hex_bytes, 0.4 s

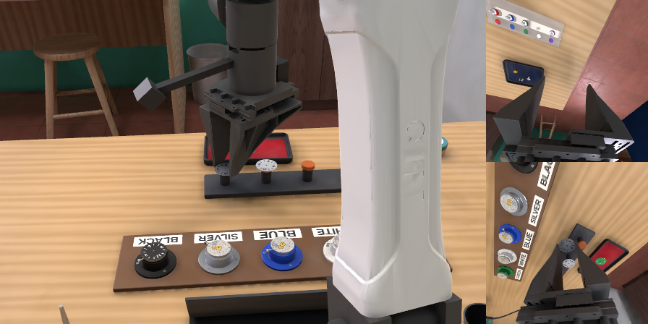R -23 333 510, 0 100 0, -67 0 74, 28. L -532 281 446, 0 100 3, -98 0 -19, 75. Camera 1194, 0 54 84, 100 1 0

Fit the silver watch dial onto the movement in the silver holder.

9766267DE80B812B7DA7B800800800800800800000
